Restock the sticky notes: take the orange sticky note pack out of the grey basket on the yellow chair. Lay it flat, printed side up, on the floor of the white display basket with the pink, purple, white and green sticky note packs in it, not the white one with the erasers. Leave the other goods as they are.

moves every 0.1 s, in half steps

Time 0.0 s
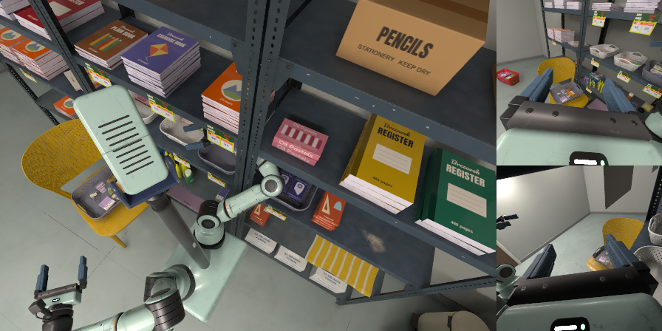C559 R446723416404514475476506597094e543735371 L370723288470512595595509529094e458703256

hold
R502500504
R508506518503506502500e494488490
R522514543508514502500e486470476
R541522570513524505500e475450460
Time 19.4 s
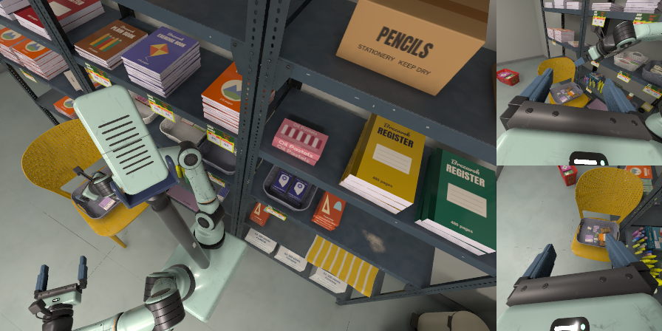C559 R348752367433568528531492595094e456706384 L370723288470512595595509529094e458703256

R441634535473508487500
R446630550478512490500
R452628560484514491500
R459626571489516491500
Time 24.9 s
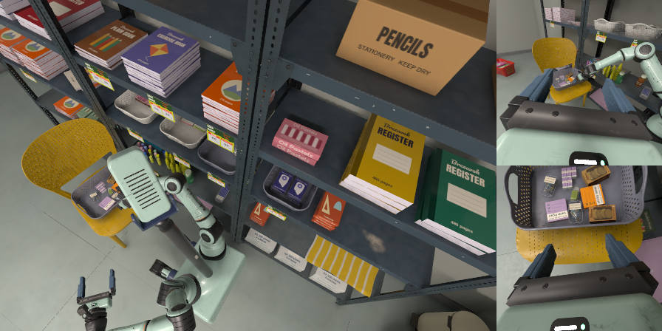C559 R336877408452580535552494585094e429793398 L370784288470511595595509529094e460767249

R470520529493506496500
R449534552490510494500
R433544568485512494500
R430554573485512494500
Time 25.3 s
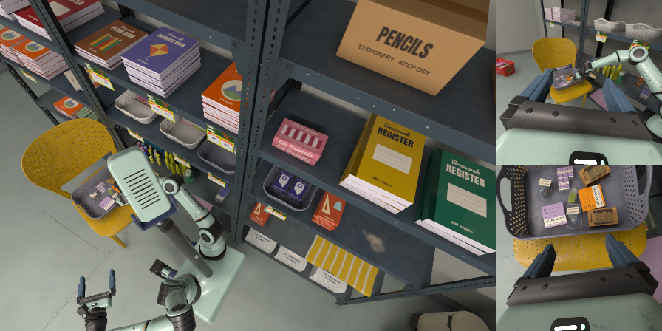C559 R330882414456583534556496583094e423801399 L370784288470511595595509529094e460767249

R432560569485510494500
R448566553491508495500
R465568537495506497500
R479568520
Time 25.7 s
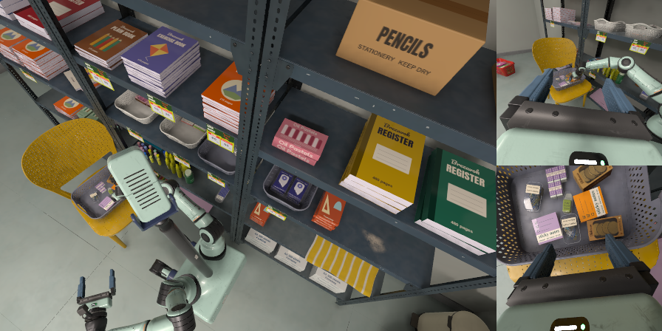C559 R320892423460587530560500580094e415817400 L370784288470512595595509529094e460767249

R487562511
R498544503
R507526495
R513510489
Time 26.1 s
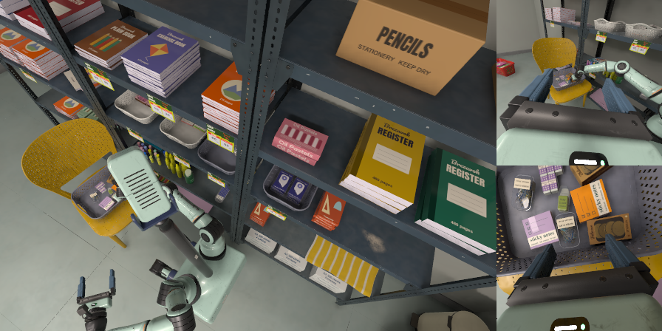C559 R319900424461587530561500580094e413823399 L370784288470512595595509529094e460767249

R513504489
R511502493
hold
hold
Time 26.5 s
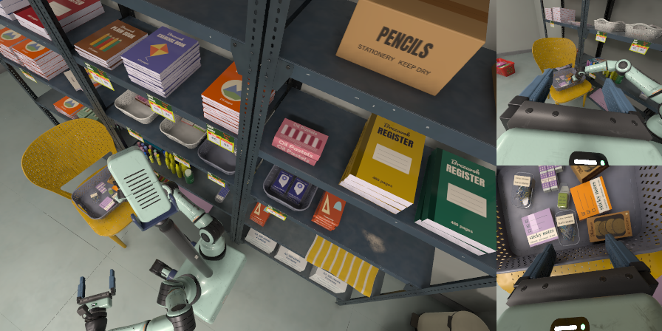C559 R321900423460587530561500580094e414821400 L370784288470511595595509529094e460767249

hold
hold
R508502493
R517502487
R523502481
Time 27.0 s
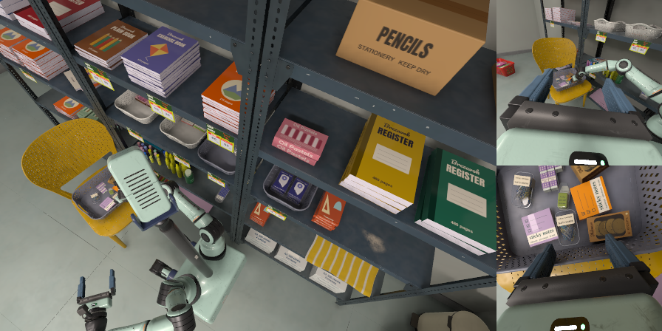C559 R322900422460587530561500580094e414820400 L370784288470511595595509529094e460767249

R525502480
R525502480
R523500483500498500500
R505488503502496504500
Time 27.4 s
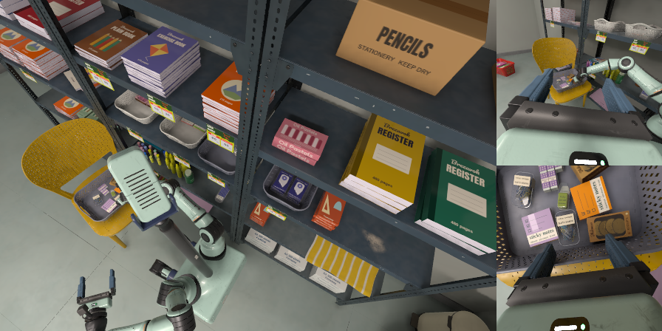C559 R326900419460587530561500580094e416815401 L370784288470511595595509529094e460767249

R484476528505492507500
R477468563510486515500
R480466586515480522500
R492472590517480523500
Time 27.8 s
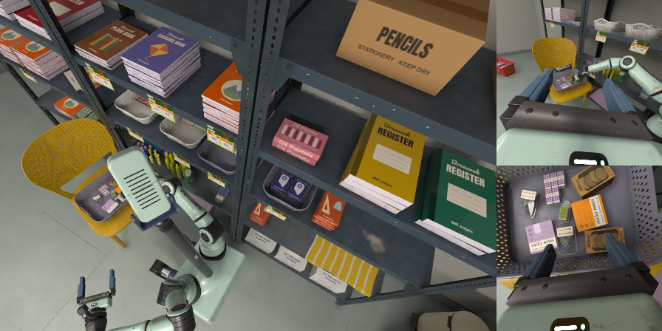C559 R324896427453582531555501583094e419815404 L370784288470511595595509529094e460767249

R496478574514482520500
R498488547508488514500
hold
hold
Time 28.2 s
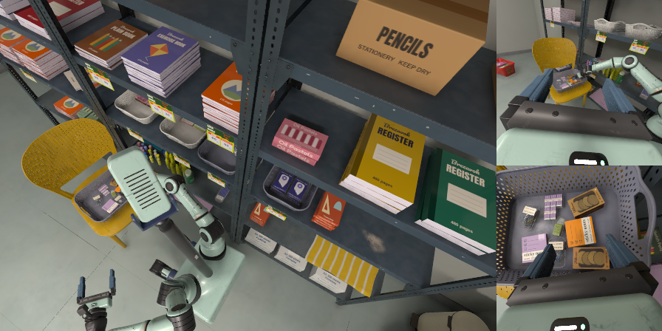C559 R323894436443576531549500587094e423814407 L370784288470511595595509529094e460767249

hold
hold
R484518512500500500495
R467536520500500500492
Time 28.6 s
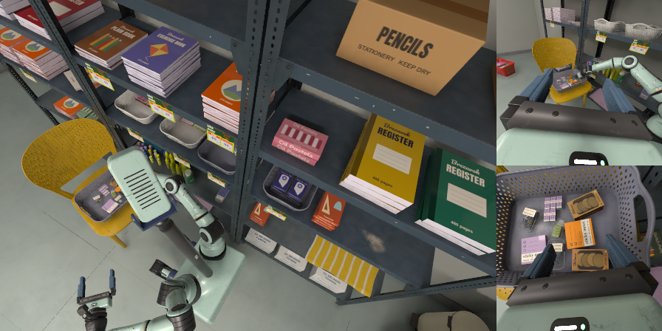C559 R322894437442575531548500588086e422815407 L370784288470511595595509529094e460767249

R450558531
R443568534
R448564530
R458554524
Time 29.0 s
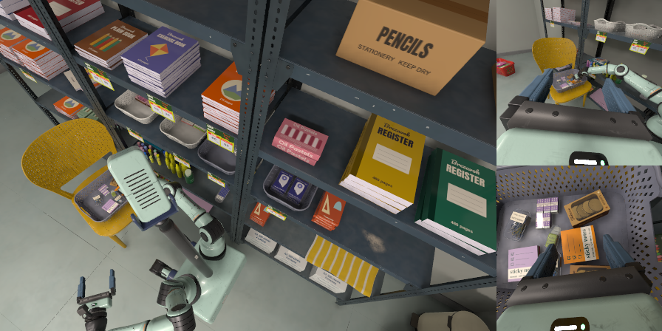C559 R314904442443576531548500588086e416832406 L370784288470512595595509529094e460767249

R467542518
R476534514
R487524511
hold
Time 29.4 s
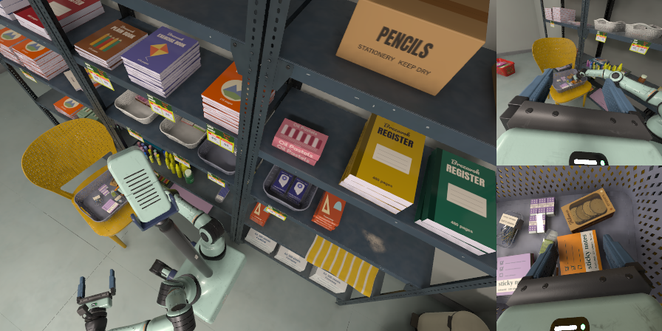C559 R310910444443576531548500588086e411844400 L370784288470512595595509529094e460767249

hold
R497500501500500500460
R498500499501500498460
R500500500501500498460
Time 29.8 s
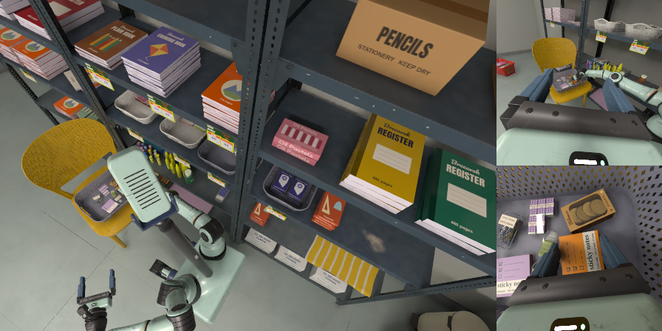C559 R310910444443576531548500588075e411846399 L370784288470512595595509529094e460767249

R500500500500500500490
R502498501500500500490
R502478501500500500490
R500454500
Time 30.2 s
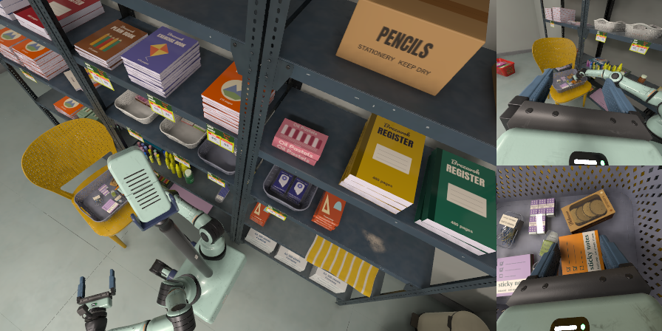C559 R310908444443576531548500588075e411845400 L370784288470512595595509529094e460767249

R501426498502500504500
R505406496504500509500
R511390493511500518500
R519382490514500524500
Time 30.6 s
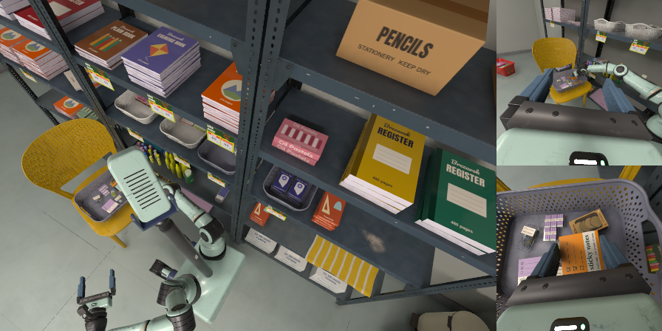C559 R310893444438571534548499588075e415832404 L370784288470511595595509529094e460767249

R522396490514500527500
R522418490510500522500
R517452491505500515500
hold
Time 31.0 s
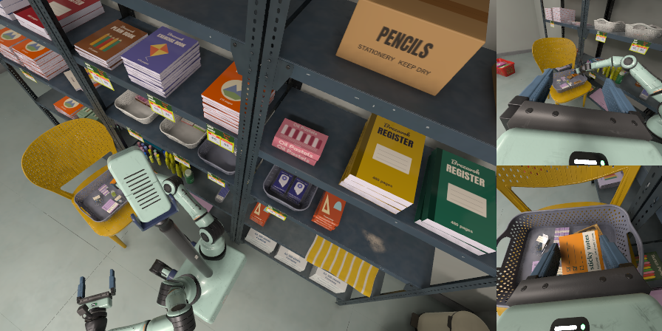C559 R314880443431561538548500588075e420814405 L370784288470511595595509529094e460767249

hold
R500496500
hold
hold
R500496500 L500496500
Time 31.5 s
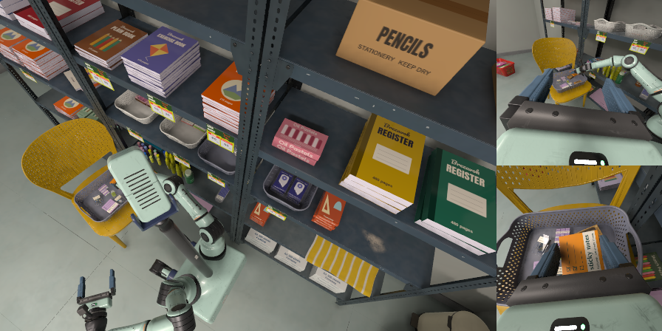C559 R314880442430560539548500588075e421812405 L370784288470512595595509529094e460767249

R500486500e500486496 L501486498e503490495
R501468498e503472495 L501468498e504476489
R501446498e506458494 L503448499e506462485
R500432500e507450495 L503436499e506452485
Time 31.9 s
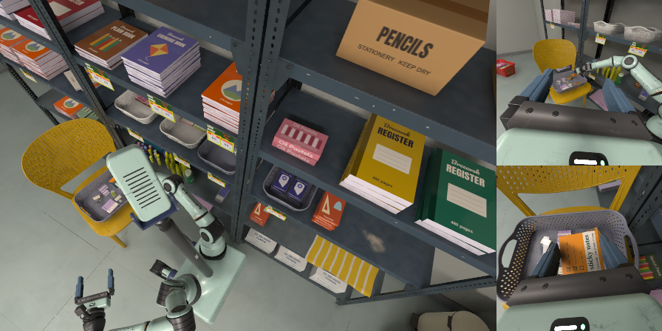C559 R314874442430560539548500588075e421809404 L370779288470511595595509529094e461765248

R500430500e507448495 L503432499e506446485
R499434502e506448497 L500434500e504442486
R500438500e505450496 L500438500e504440486
R499442502e504452498 L500442500e501440487
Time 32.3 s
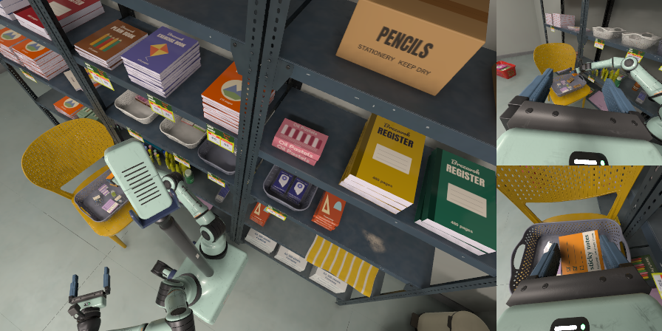C559 R314865442430560539548500588075e422801403 L371769288470512595595509529094e462756246

R499444502e502452497 L497446501e501440487
R500450500e501456498 L497450501e499440486
R499458502e498458499 L497458501e499440486
Re497472501 L499472502e498454487
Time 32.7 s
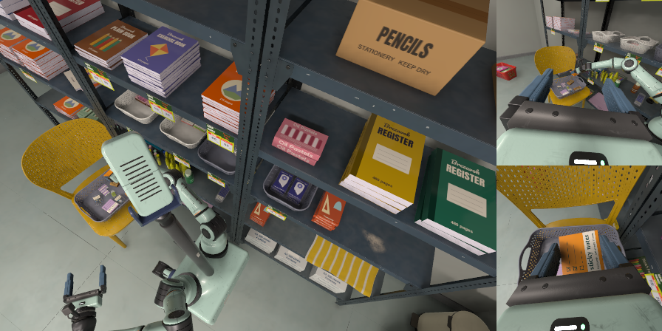C559 R314855442430560539548500588075e423793403 L370760288470511595595509529094e462746244

hold
R500498500
L500498500
hold
hold
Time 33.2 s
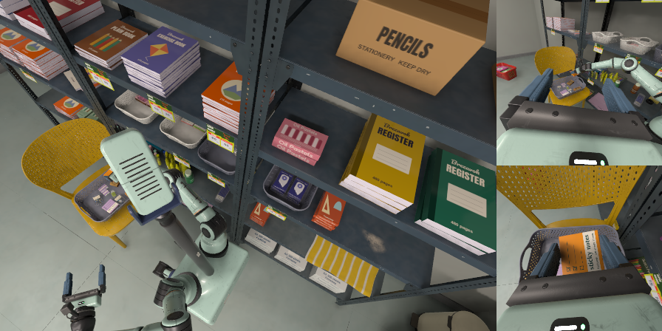C559 R314855442430560539548500588075e422792403 L370759288470512595595509529094e462743243

hold
R502478492502506497500
R506454485504512493500
R514426476507518492500
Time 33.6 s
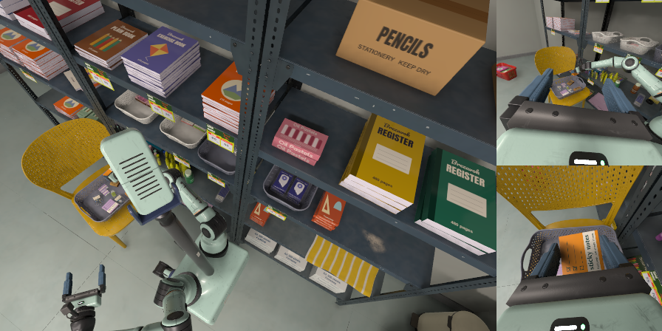C559 R314851441433561542551498586075e422790402 L370759288470512595595509529094e462743243

R524408475508524491500
R537394480509528492500
R548380484509532492500
R561372494509532496500
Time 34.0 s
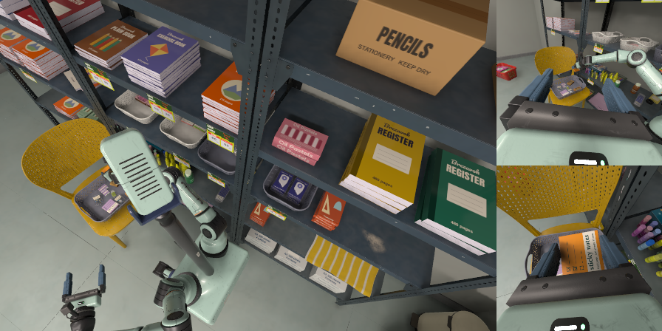C559 R320834438443561554563491577075e424778397 L370759288470511595595509529094e462743243

R570370499510532499500
R578370501511532502500
R581372500511530502500 L500500500
R583372497510530503500
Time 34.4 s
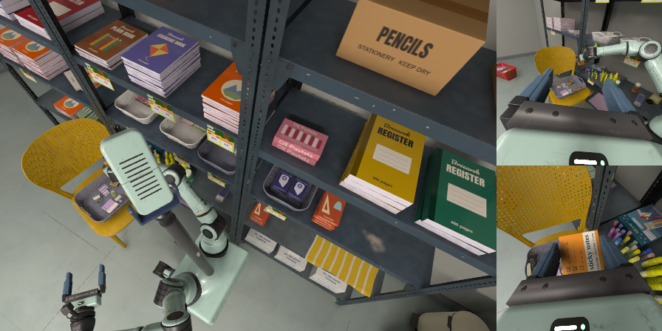C559 R330816438451558565574488566075e432765394 L370759288470511595595509529094e462743243

R586374494511528504500
R588376491510528506500
R591378490512528507500
R594380490512528507500
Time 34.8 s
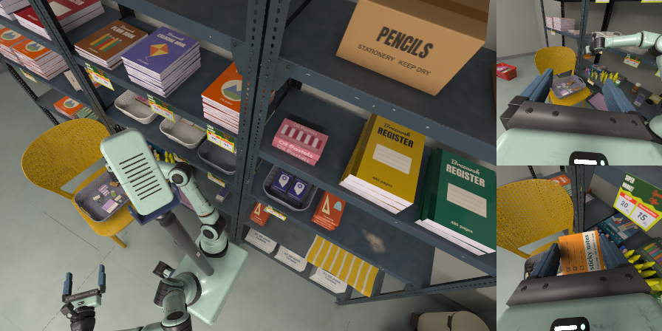C559 R346794436461552576585487551075e442754390 L370759288470511595595509529094e462743243

R597382489514528508500
R599384488514526508500
R600386486513526510500
R603388486515526511500
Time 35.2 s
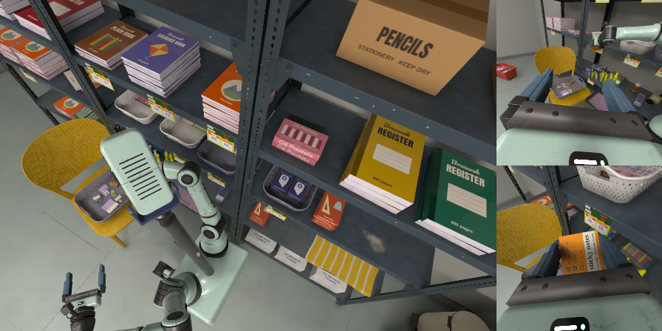C559 R362775434471544585592488538075e452746386 L370759288470511595595509529094e462743243

R606390485515526511500
R609392487516526512500
R613396489515528513500
R618402492515528513500
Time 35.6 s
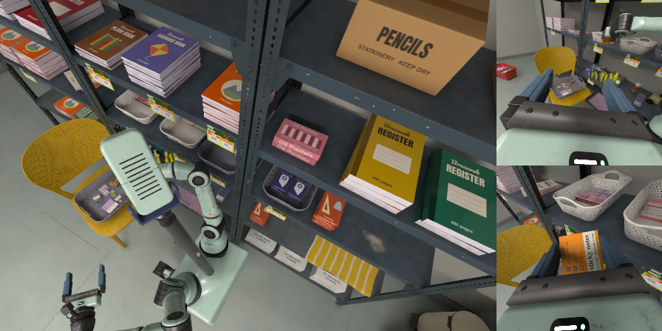C559 R379758432481535592597492523075e464741383 L370759288470511595595509529094e462743243

R619408497514530512500
R617420501513528510500
R609432503513528510500
R596444505511524509500
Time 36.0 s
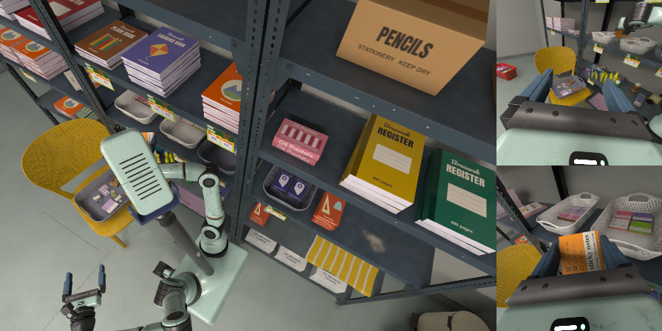C559 R395747432492528596599497510075e475738380 L370759288470511595595509529094e462743243

R581454503509522508500
R554470503
R530484501
R511494502502504501500
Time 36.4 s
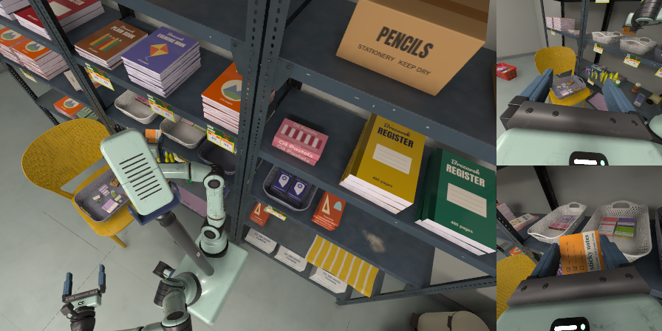C559 R406741433500524597600500500075e480738379 L370759288470511595595509529094e462743243

hold
R500500500
hold
R506502510502502501500
R519506532504506500500
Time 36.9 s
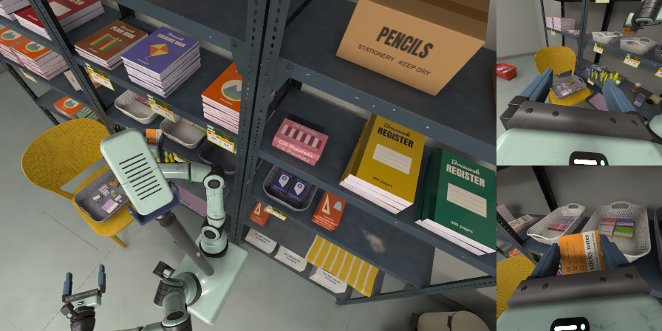C559 R407741433501523597600500499075e480738379 L370759288470511595595509529094e462743243

R533512558510510499500
R546516584513514498500
R554522598514516499500
R560524604512520500500
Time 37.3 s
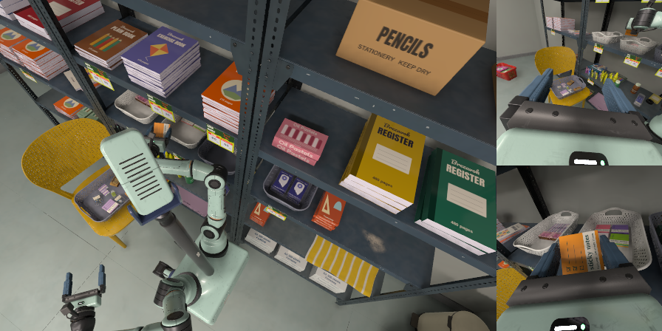C559 R414743447509517598600500491075e483738379 L370759288470511595595509529094e462743243

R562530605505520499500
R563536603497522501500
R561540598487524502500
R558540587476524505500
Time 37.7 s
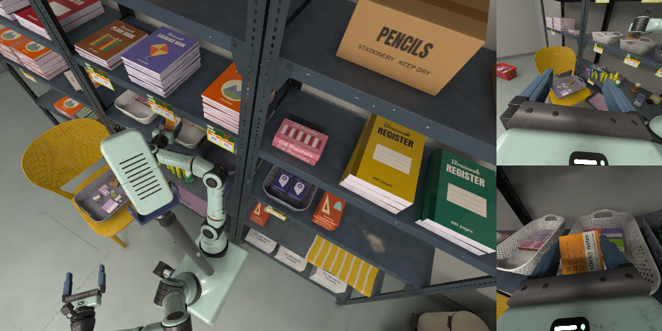C559 R424749463521519596598500479075e482738380 L370759288470511595595509529094e462743243

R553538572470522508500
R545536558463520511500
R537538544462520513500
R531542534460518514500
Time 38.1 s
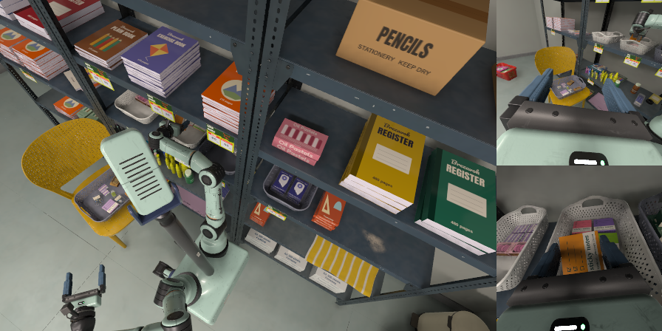C559 R431755473530538587594500467075e478739382 L370759288470511595595509529094e462743243

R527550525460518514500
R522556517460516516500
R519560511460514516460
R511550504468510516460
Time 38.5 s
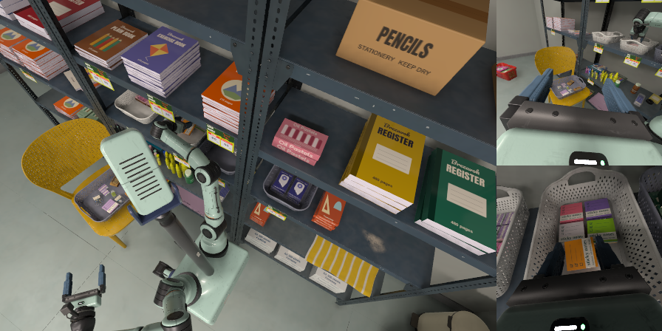C559 R435764475533559573591500459044e473741385 L370759288470511595595509529094e462743243

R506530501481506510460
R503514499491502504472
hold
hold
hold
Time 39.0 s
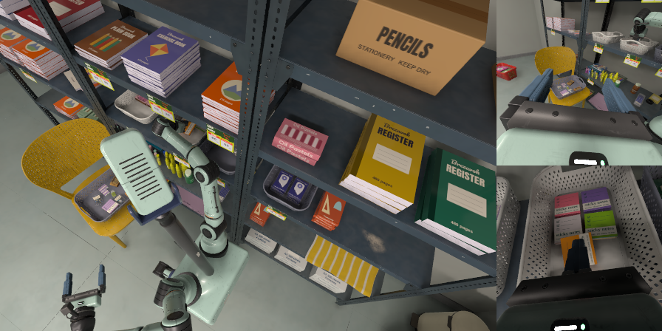C559 R435767475533565569591500458000e472741386 L370759288470511595595509529094e462743243

R500500500500500500540
R500500500500500500540
R500500500500500500540
R500500500500500500540
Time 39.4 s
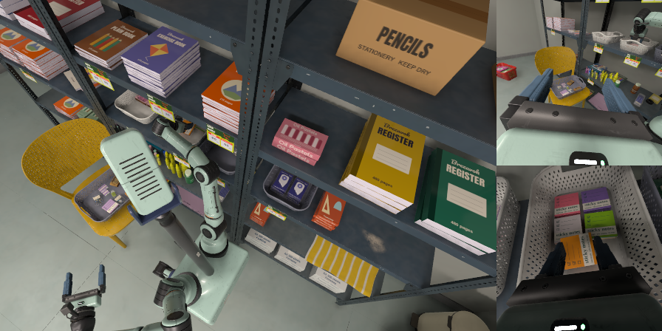C559 R435767475533565569591500458059e472741386 L370759288470511595595509529094e462743243

R500500500500500500535
hold
hold
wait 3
R498514511496498502497
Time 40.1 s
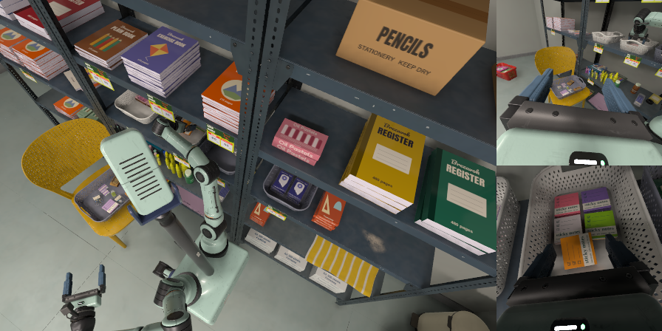C559 R435767475533565569591500458094e472741386 L370759288470511595595509529094e462743243

R497528521490496506500
R497542529484494507497
R498546527484494507500
R501542519484496507500
